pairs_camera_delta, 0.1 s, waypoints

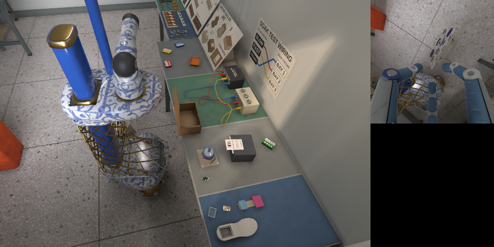R -477 -420 1700, -36 62 69, 90 5 43, 46, tips 0 -31 146, 27 15 146, -26 15 146. Base. Camera 1808, 4 -60 -80

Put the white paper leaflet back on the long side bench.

position x=-1 y=+12 z=+16 grip=-1 thumb thumb_x=+0 thumb_y=+0 thumb_z=+0 index index_x=+0 index_y=+0 index_z=+0 middle middle_x=+0 middle_y=+0 middle_z=+0
